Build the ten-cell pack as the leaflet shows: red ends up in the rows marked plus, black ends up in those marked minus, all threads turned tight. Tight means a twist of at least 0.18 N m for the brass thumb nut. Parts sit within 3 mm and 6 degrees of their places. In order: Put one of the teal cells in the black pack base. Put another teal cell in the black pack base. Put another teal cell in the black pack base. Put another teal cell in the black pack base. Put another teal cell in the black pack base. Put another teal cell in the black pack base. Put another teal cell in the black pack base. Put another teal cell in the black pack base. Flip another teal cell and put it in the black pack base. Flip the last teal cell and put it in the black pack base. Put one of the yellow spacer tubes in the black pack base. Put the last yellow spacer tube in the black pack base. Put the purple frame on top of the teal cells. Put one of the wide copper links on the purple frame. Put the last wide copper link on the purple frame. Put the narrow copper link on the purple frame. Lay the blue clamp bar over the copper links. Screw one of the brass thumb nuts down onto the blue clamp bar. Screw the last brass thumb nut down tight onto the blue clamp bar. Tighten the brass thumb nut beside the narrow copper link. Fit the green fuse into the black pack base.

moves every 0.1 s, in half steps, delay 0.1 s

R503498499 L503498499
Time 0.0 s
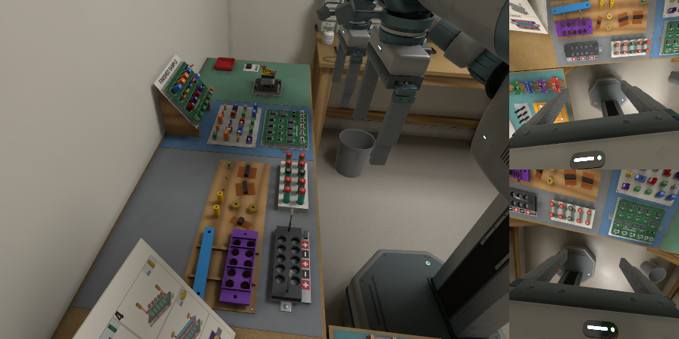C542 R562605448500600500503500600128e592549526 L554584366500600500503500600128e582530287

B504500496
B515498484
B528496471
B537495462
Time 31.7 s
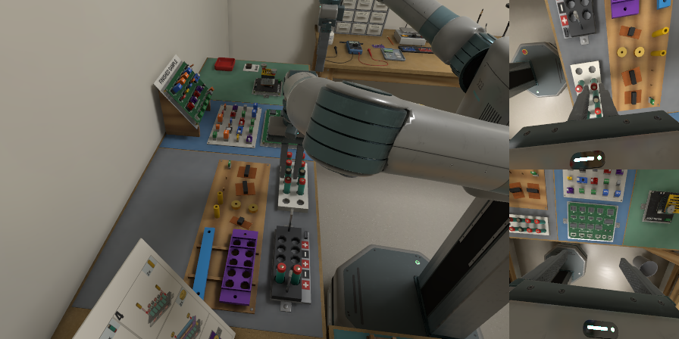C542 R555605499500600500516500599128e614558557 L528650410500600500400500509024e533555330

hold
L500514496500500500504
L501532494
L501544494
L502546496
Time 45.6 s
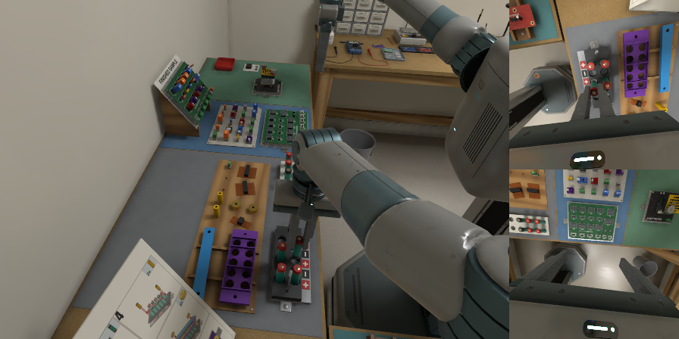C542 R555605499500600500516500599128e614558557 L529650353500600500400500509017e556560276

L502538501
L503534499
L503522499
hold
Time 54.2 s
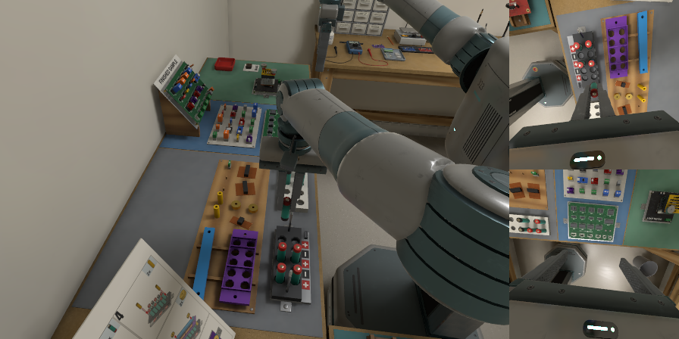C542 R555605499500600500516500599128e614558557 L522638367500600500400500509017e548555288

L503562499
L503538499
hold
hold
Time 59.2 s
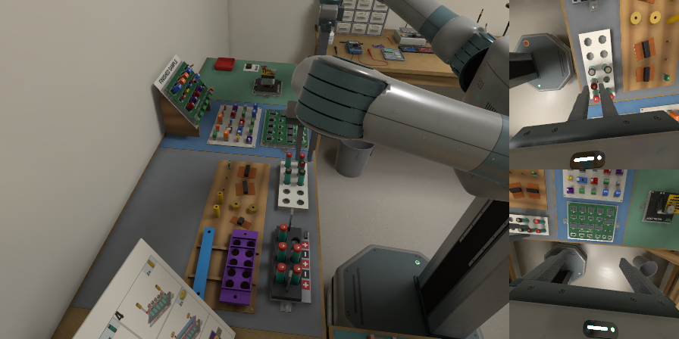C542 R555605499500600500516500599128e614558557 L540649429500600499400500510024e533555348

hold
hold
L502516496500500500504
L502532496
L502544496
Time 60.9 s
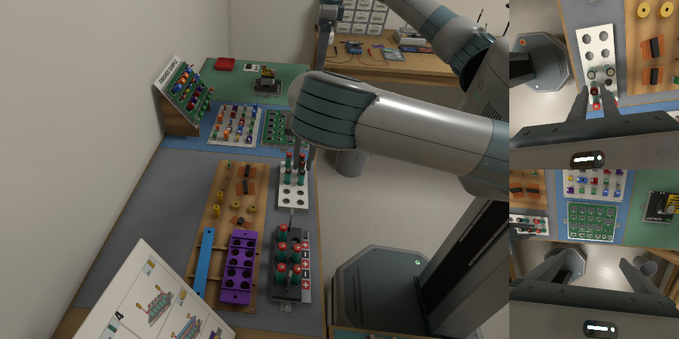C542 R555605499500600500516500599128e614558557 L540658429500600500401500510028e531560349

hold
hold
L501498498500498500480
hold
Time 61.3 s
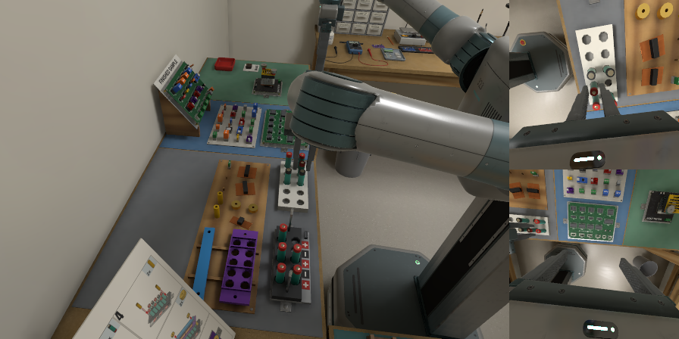C542 R555605499500600500516500599128e614558557 L540658428500600500401500510028e531560349

hold
hold
L503496499
L503482499
L504462497
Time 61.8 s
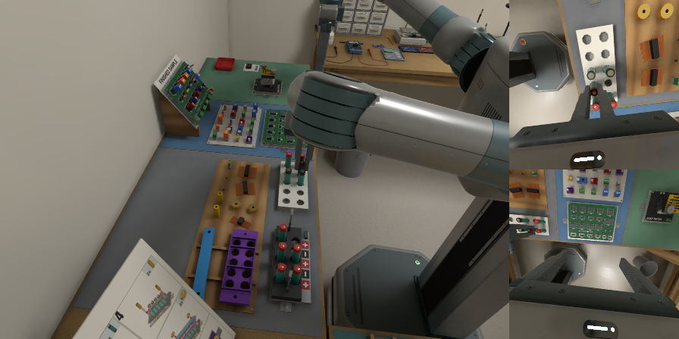C542 R555605499500600500516500599128e614558557 L540658428500600500400500509017e531560349

L502436496
L500414491
L497398471e515442460
L494394447e518438437
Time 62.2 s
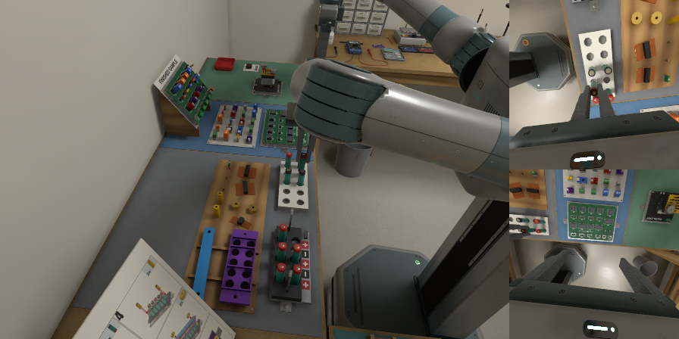C542 R555605499500600500516500599128e614558557 L539646427500600500400500509017e533553346

L490412413e518450407
L486434388e518468382
L482456370e521482368
L480468364e526492364
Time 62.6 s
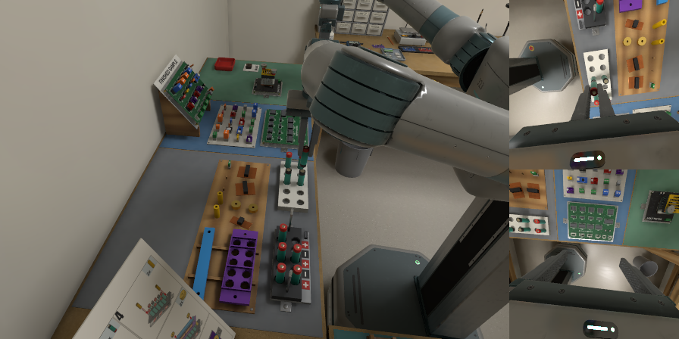C542 R555605499500600500516500599128e614558557 L537633412500600500400500509017e536546329

L481474362e532498365
L481474362e538502366
L482474361e544506367
L483478363e549512367
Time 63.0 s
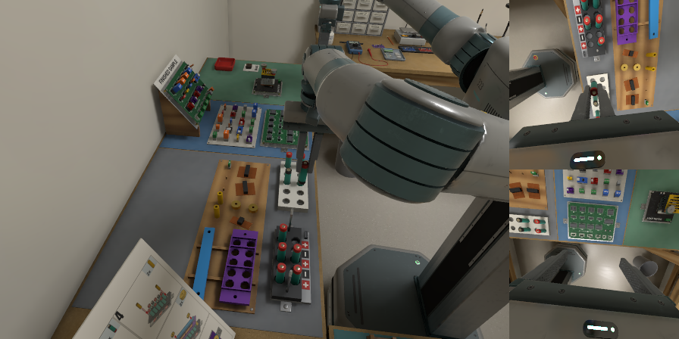C542 R555605499500600500516500599128e614558557 L534629390500600500400500509017e542546306

L483492368e549520379
L485512381e544528397
L489542407e529540425
L492566439e512546452
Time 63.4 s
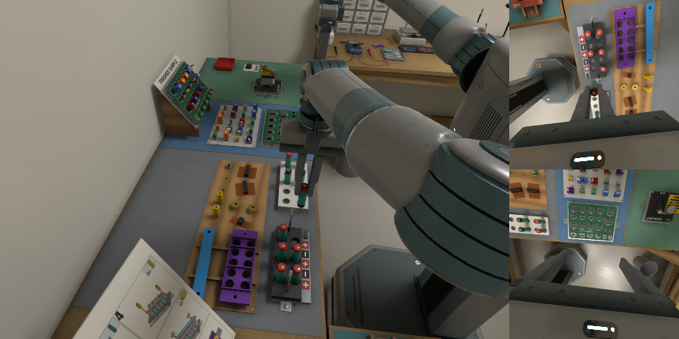C542 R555605499500600500516500599128e614558557 L531629372500600500400500509017e549548291

L497580469e495548479
L499584486500500500500e488548493
L502574496e486540501
L503560499e487532507
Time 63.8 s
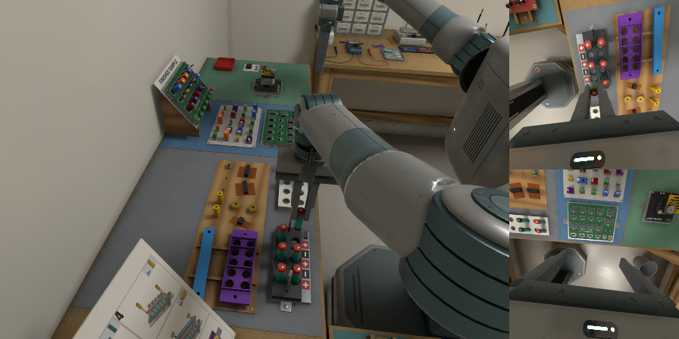C542 R555605499500600500516500599128e614558557 L530642366500600500400500509017e550555285

L503538499
hold
hold
hold
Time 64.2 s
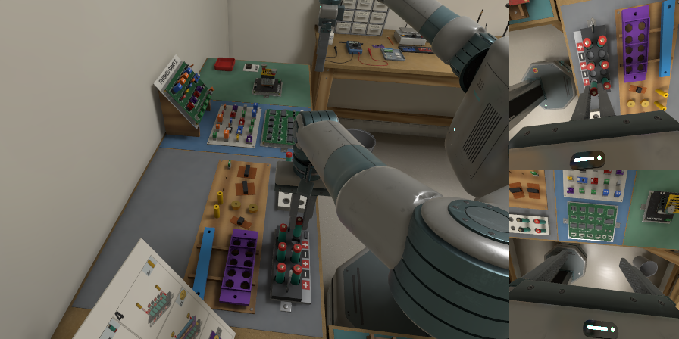C542 R555605499500600500516500599128e614558557 L530649366500600500400500509017e548560286

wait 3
L502498501
hold
hold
L504506502
L503514504499502502500
L504526502
L504536502
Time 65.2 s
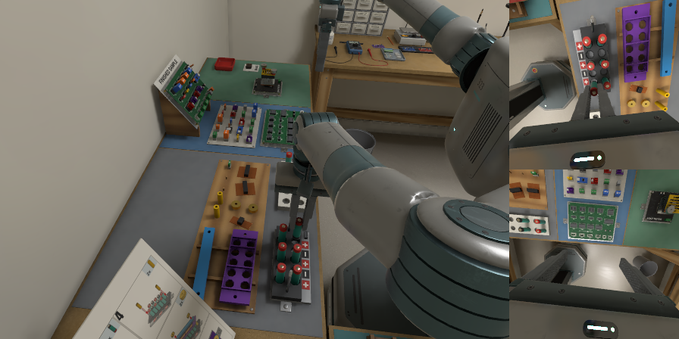C542 R555605499500600500516500599128e614558557 L530650367500600500400500510017e548560286

L503538499
L503536499
L501522498
L503512499
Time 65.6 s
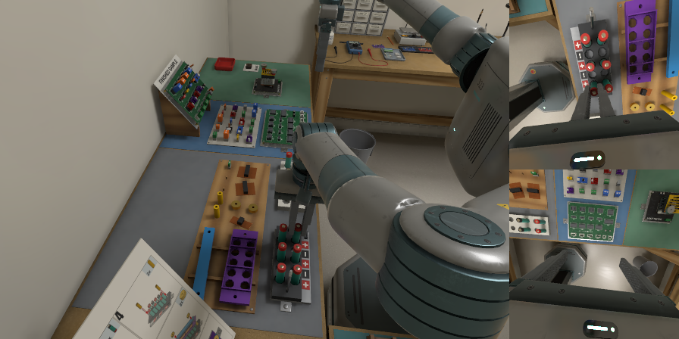C542 R555605499500600500516500599128e614558557 L531656367500600499401500510017e546563287

hold
hold
L503500499500500500510
L503500499500500500507
hold
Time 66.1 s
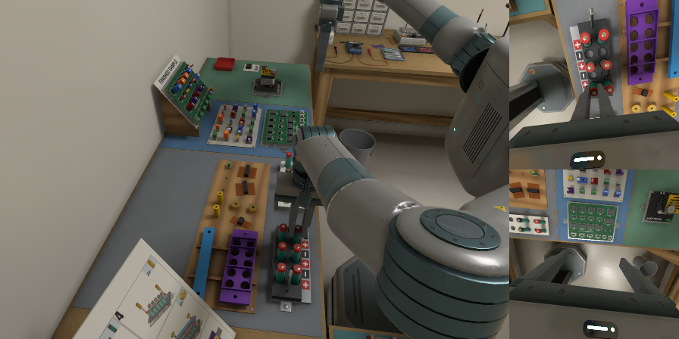C542 R555605499500600500516500599128e614558557 L531657367499600500401499510025e546564287

hold
hold
hold
hold
L500480500
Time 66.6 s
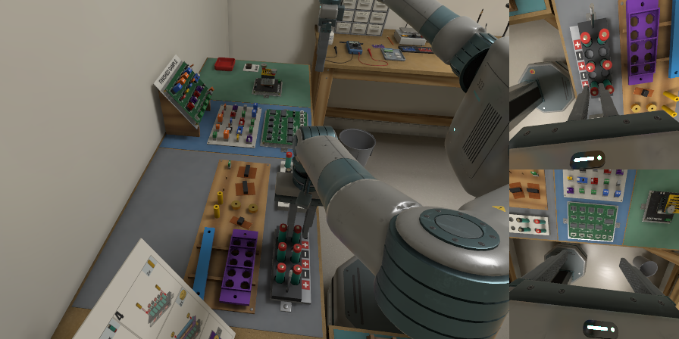C542 R555605499500600500516500599128e614558557 L531657367499600500401500510024e546564287

L500460500
L500430500e511462497
L503410506e512448504
L503402533
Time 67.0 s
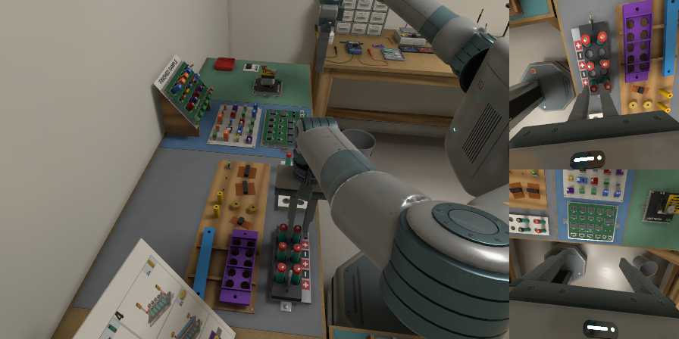C542 R555605499500600500516500599128e614558557 L530651367499600500401499510024e547562287

L502408564
L499440599
L499476624e449476616
L498504638e444490638
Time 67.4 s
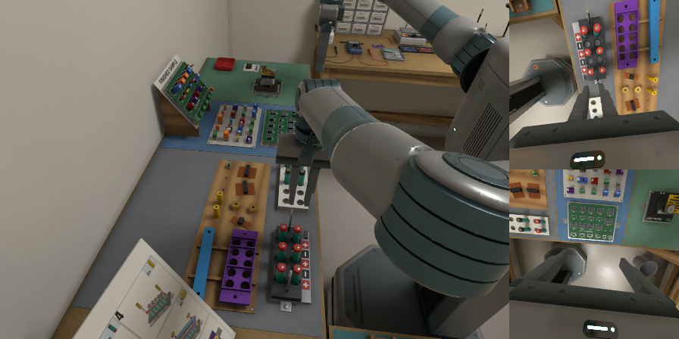C542 R555605499500600500516500599128e614558557 L530637378499600500401499510024e546553294

L498516642e447500644
L500520643e454508644
L499522640e462516638
L500530630503500499500e469524629
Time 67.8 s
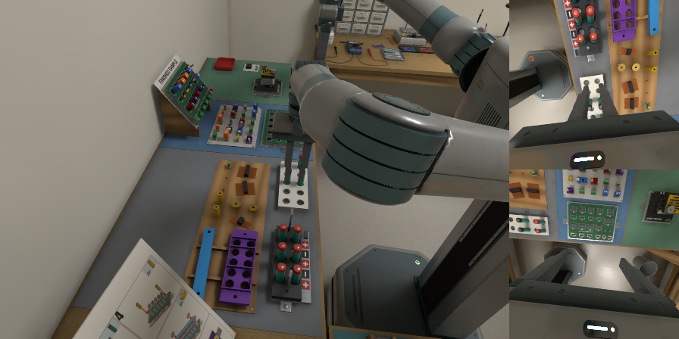C542 R555605499500600500516500599128e614558557 L529640401500600499401500510024e537551316

L498540613e477528615
L500546580e483532582
L499546547
L501532519
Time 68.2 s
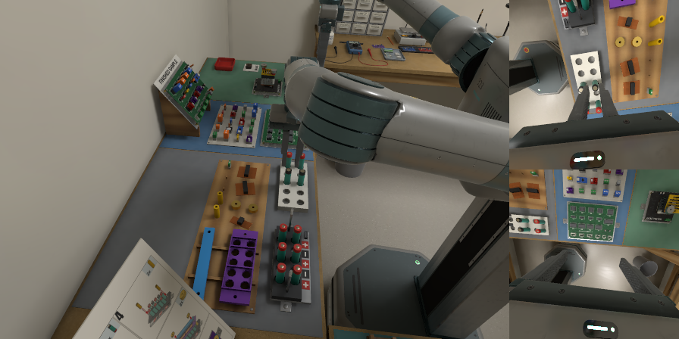C542 R555605499500600500516500599128e614558557 L529647419501600499400501510024e532556338

L502518505
hold
hold
hold
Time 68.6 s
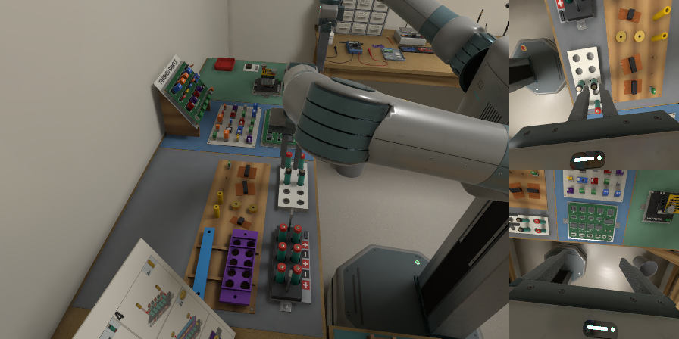C542 R555605499500600500516500599128e614558557 L529650420500600500400500510024e532558339

L503514499502500501504
L501532498
L501544498
L501546498
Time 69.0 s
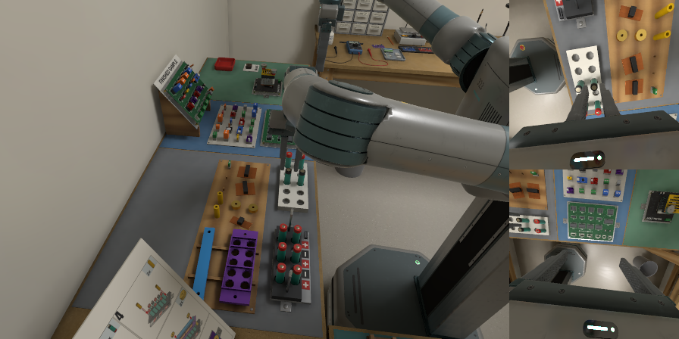C542 R555605499500600500516500599128e614558557 L529653420500600500401500510028e531559339

L501532498
hold
hold
hold
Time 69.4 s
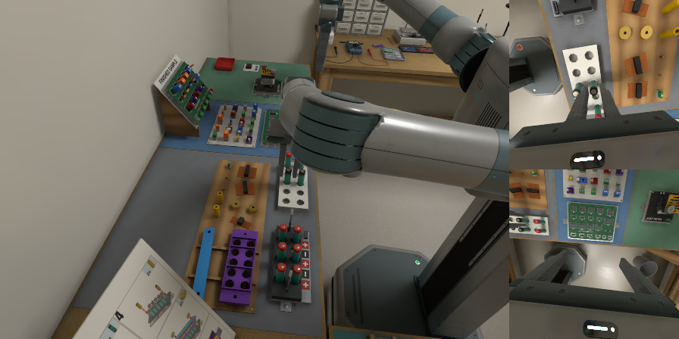C542 R555605499500600500516500599128e614558557 L529658420500600500401500510028e531563339

hold
hold
L503498499500498500480
hold
hold
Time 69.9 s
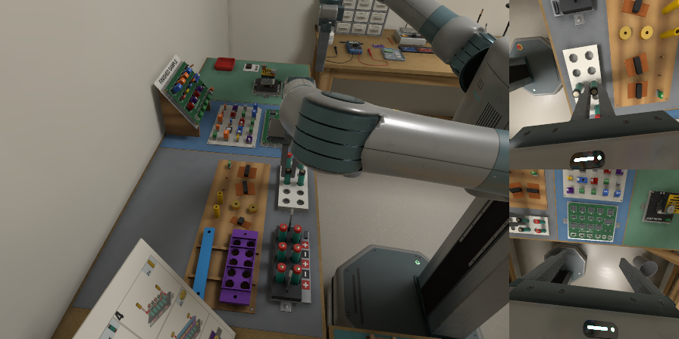C542 R555605499500600500516500599128e614558557 L529658420500600500400500510017e531563339

hold
L502494496
L502480496
L500460496
L500434487
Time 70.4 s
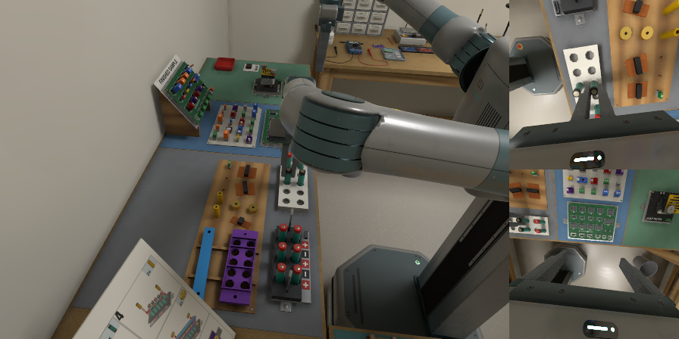C542 R555605499500600500516500599128e614558557 L529657420500600500400500509017e531562339

L497414471
L494406440e519446435
L490412408e524450409
L487428381e529460386
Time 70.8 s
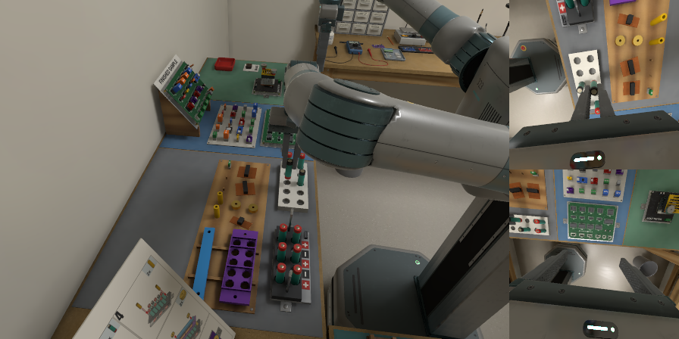C542 R555605499500600500516500599128e614558557 L528646417500600501400500509017e532556334

L485440367
L486448361
L485452360
L485452360
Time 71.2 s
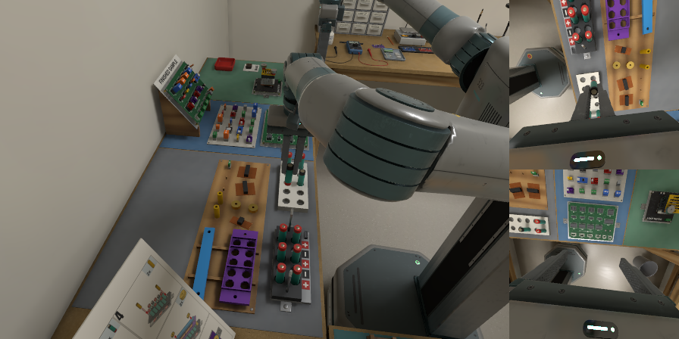C542 R555605499500600500516500599128e614558557 L526634394500600501400500509017e540550308

L485452360e557496378
L485452360e563496384
L485454360e566500390
L486462361e567506397
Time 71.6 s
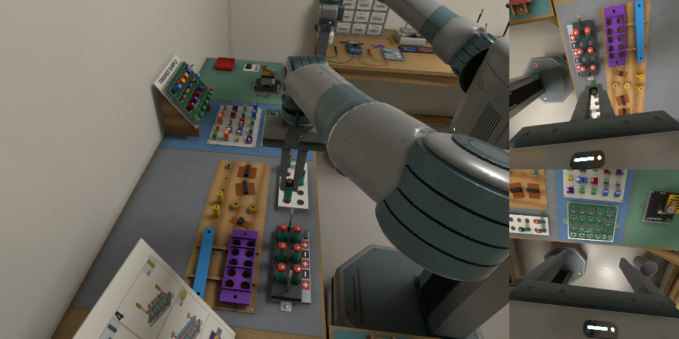C542 R555605499500600500516500599128e614558557 L523627374500600501400500509017e547549293

L487476368
L488510391
L493546421
L495574454
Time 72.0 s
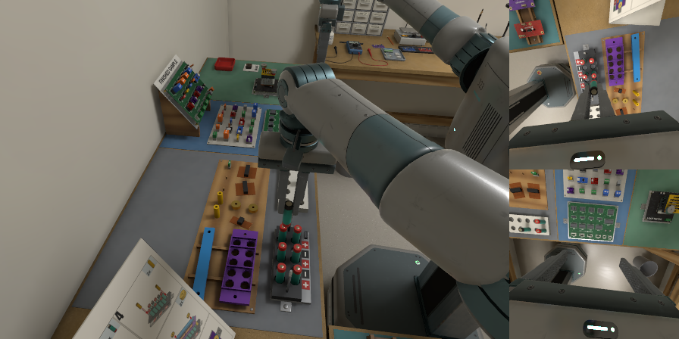C542 R555605499500600500516500599128e614558557 L521623353500600501400500509017e558551276

L500586479
L502590492
L504588497e487536502
L503578499
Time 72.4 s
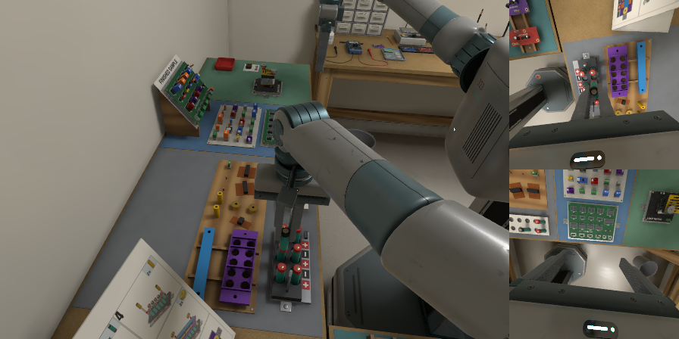C542 R555605499500600500516500599128e614558557 L520636347500600500400500509017e559559272

L503564499
L502540501
hold
hold
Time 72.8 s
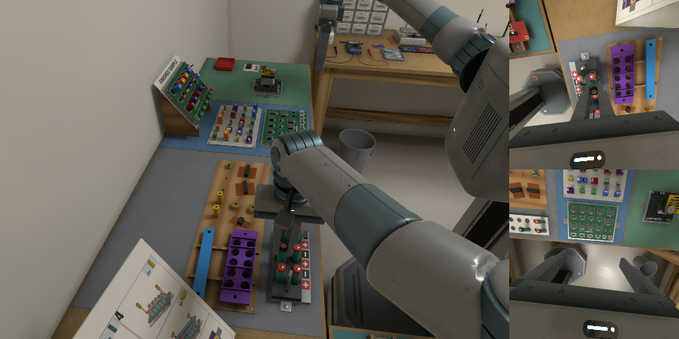C542 R555605499500600500516500599128e614558557 L520648347500600500400500509017e558564272

hold
hold
L502506501
L504514502502502501500
L504528502
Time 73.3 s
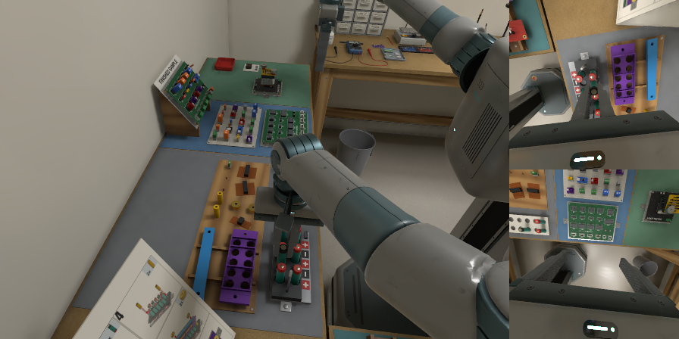C542 R555605499500600500516500599128e614558557 L520649348500600501400500509017e557564272

L504536502
L503538499
L502534501
L503522499
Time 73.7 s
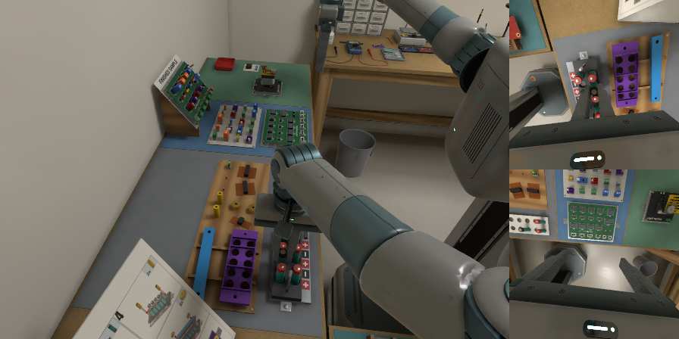C542 R555605499500600500516500599128e614558557 L520655348500600501401500510017e557568272

hold
hold
hold
L502500501500500500510
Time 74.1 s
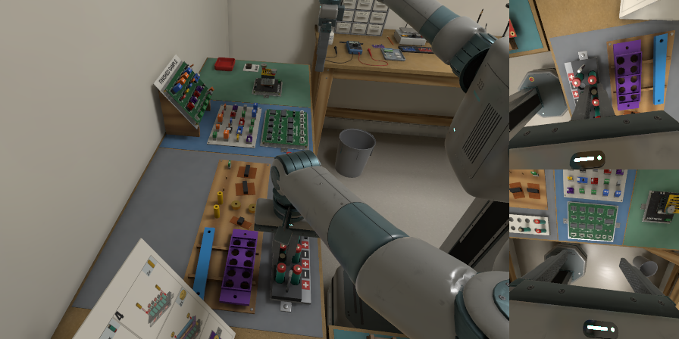C542 R555605499500600500516500599128e614558557 L520657348499600501401499510017e556568272

L502500501500500500507
hold
hold
hold
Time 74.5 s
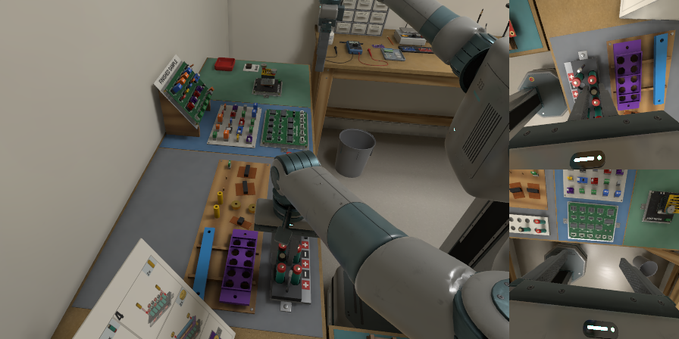C542 R555605499500600500516500599128e614558557 L520657348500600501401499510024e556568273

hold
hold
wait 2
L501482498
L503464499
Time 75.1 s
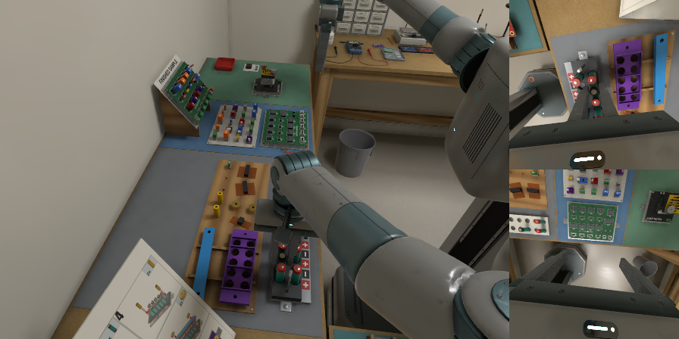C542 R555605499500600500516500599128e614558557 L520657348500600501401499510024e556568273

L503438504e504470502
L505422512e501456510
L513418539e487454529
L521426570e470454552
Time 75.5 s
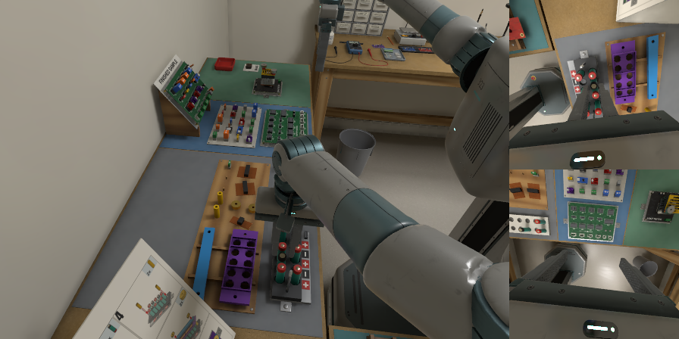C542 R555605499500600500516500599128e614558557 L520648349499600501401499510024e557565272

L530450600e452460576
L534474618
L536494626
L537502629500500500500
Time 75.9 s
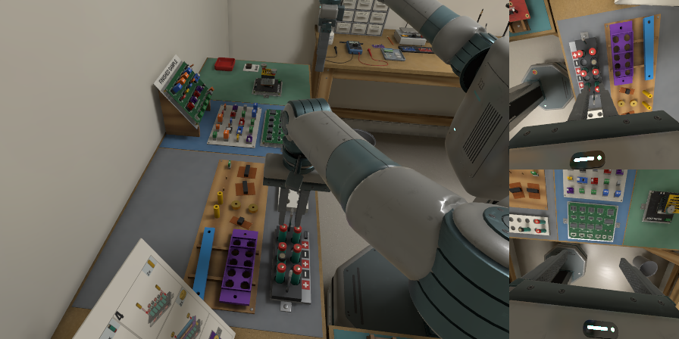C542 R555605499500600500516500599128e614558557 L525640365499600501400499510024e551557282

L539504630e441482623
L539506630
L539506630500500500500
L537506629
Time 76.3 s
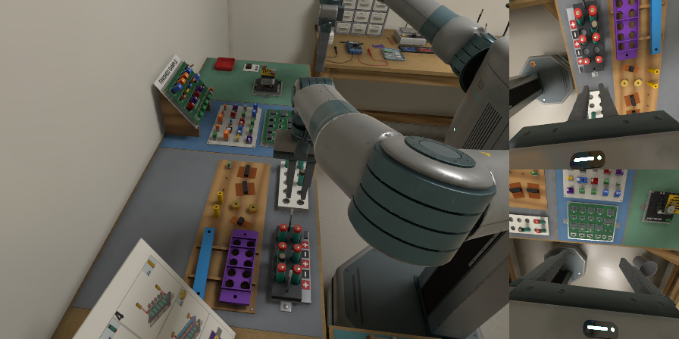C542 R555605499500600500516500599128e614558557 L530641386499600500400499510024e542554301

L537506629
L536508626e470500632
L535518617e476506624
L530528600
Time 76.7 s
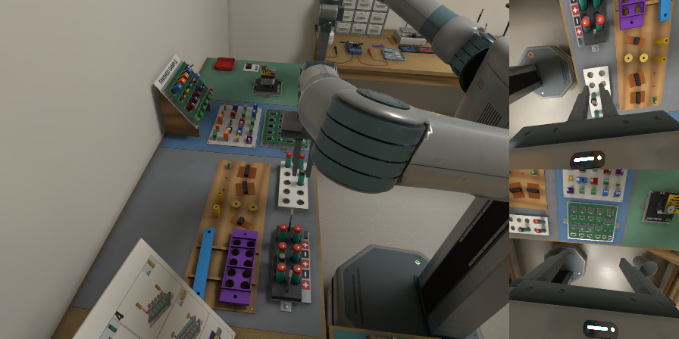C542 R555605499500600500516500599128e614558557 L536643409499600500400500510024e534553327

L521538570
L513538539
L507528517
hold
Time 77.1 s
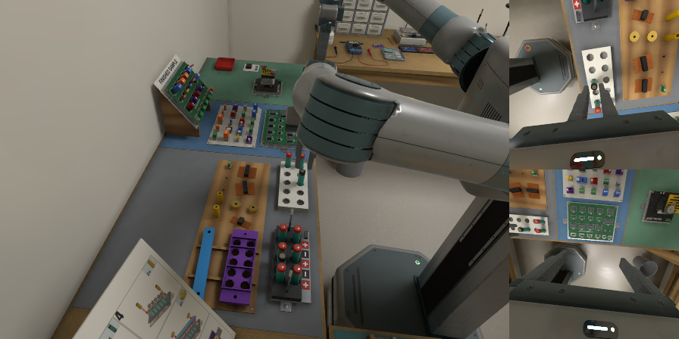C542 R555605499500600500516500599128e614558557 L539648419500600500400500510024e532556337

L503504499500500500500
hold
hold
hold
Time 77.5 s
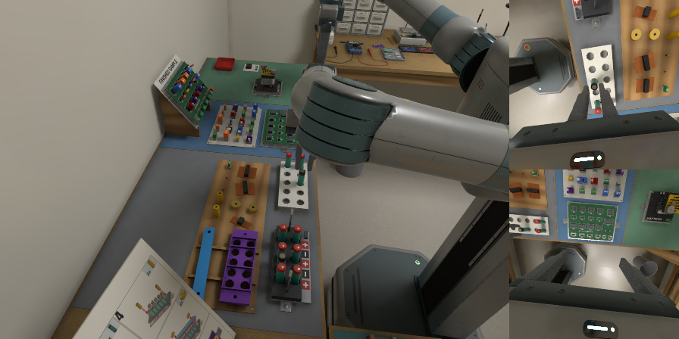C542 R555605499500600500516500599128e614558557 L539650419500600500400500510024e532557338

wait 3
L502498496
hold
hold
L502516496500500500504
L500532496
L500546496
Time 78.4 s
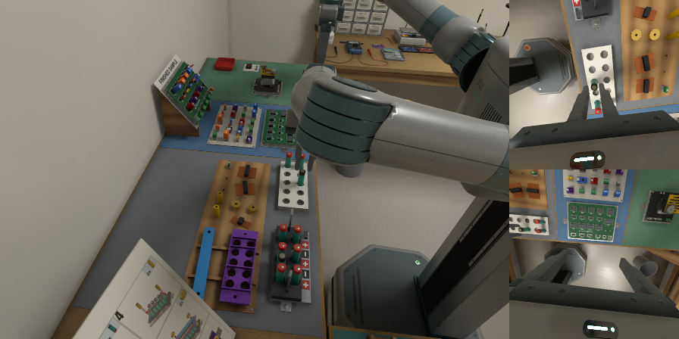C542 R555605499500600500516500599128e614558557 L539650419500600500400500510028e532558338

L499546497
L501532498
hold
hold
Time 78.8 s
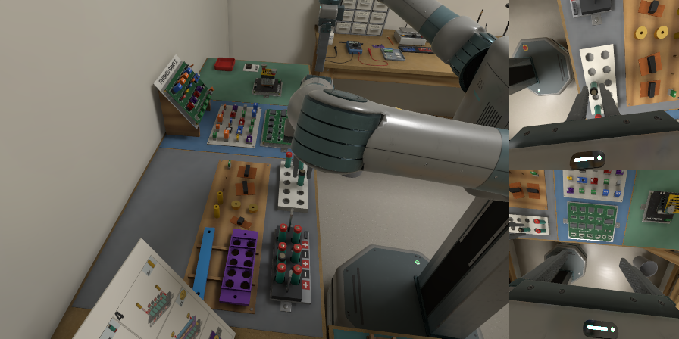C542 R555605499500600500516500599128e614558557 L539658419500600499400500510028e531563339

hold
hold
R501498498500500500460 L502498496502500501480
R501498498500500500460
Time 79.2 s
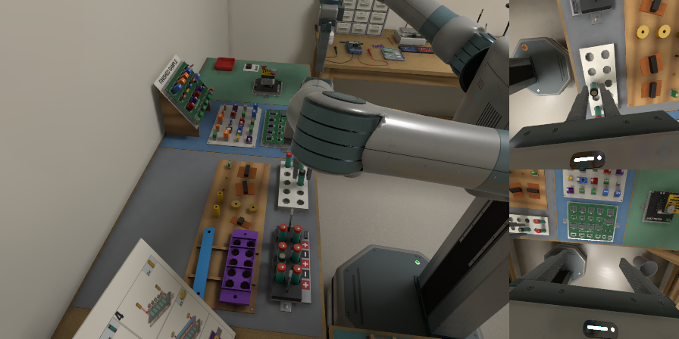C542 R555605499500600500516500599123e614558557 L539658419500600500400500510020e531563339

R502498496500500500460
R502498496500500500460
R502498496500500500460
R502498496500500500470
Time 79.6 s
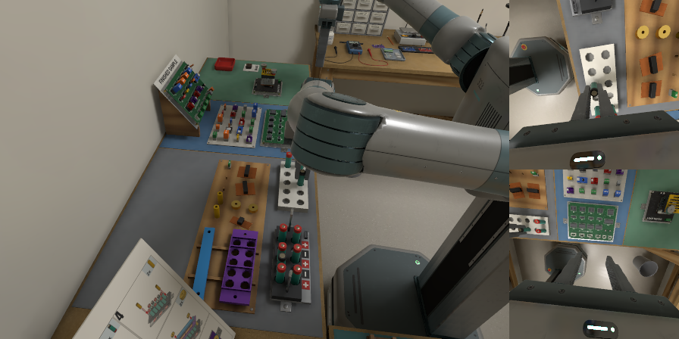C542 R555605499500600500516500599048e614558557 L539658418499600500400499510017e531563338

hold
hold
R502488496 L501490498
R502472496 L501476498
R498466487502508501500 L501454494
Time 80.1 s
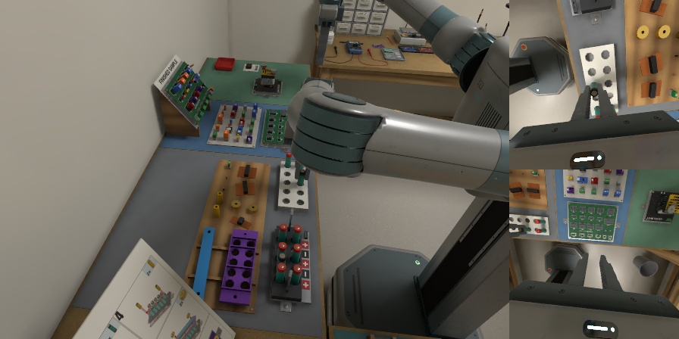C542 R555604499501600500516500599028e613557557 L539657418499600500400499510017e531562338

R491476470502520501500 L501432482e511458479
R484498453500532500500 L498424458e516452454
R479520438500542500500 L491426425e519456422
R475536432500546500500 L485440397e524468392
